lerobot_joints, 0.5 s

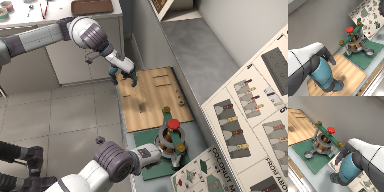R joints 123 74 -83 108 84 -64 17, 723 -381 243, 0 0 -100, 94 33 0, 23, tips 21 28 153, 22 88 155, 8 54 93. L joints 108 35 -61 113 61 -91 49, 717 19 276, 0 -1 -100, -94 35 0, 40, tips 22 -17 153, 22 -99 155, 9 -54 93. Torso joints 420. Base. Camera 633 -705 1027, 16 63 -76, 98 -22 2
{"right_j1.pos": 122.6, "right_j2.pos": 73.6, "right_j3.pos": -83.1, "right_j4.pos": 108.4, "right_j5.pos": 83.9, "right_j6.pos": -64.1, "right_j7.pos": 17.3, "right_grip.pos": 19, "right_thumb_x.pos": 20.9, "right_thumb_y.pos": 27.9, "right_thumb_z.pos": 153.0, "right_index_x.pos": 22.2, "right_index_y.pos": 88.3, "right_index_z.pos": 155.0, "right_middle_x.pos": 8.3, "right_middle_y.pos": 53.9, "right_middle_z.pos": 92.5, "left_j1.pos": 108.4, "left_j2.pos": 35.2, "left_j3.pos": -61.1, "left_j4.pos": 112.8, "left_j5.pos": 61.5, "left_j6.pos": -90.8, "left_j7.pos": 48.7, "left_grip.pos": 33, "left_thumb_x.pos": 21.7, "left_thumb_y.pos": -16.8, "left_thumb_z.pos": 152.9, "left_index_x.pos": 21.7, "left_index_y.pos": -99.2, "left_index_z.pos": 154.6, "left_middle_x.pos": 8.6, "left_middle_y.pos": -54.4, "left_middle_z.pos": 92.9, "t1.pos": 419.8, "forward.pos": 0.0, "left.pos": 0.0, "turn_left.pos": 0.0}

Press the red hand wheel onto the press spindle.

{"done": true}
